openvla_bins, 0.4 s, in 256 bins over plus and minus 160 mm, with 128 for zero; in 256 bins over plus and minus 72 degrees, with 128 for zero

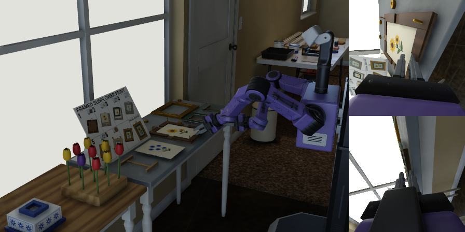R 288 32 2477, -88 -2 48, 13 96 27, 14. L 122 80 2301, -73 41 55, 51 86 2, 14. Base. Camera 881, 0 -94 -34

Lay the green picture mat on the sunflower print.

113 125 136 128 128 128 38 139 117 99 130 125 116 122 128 128 128
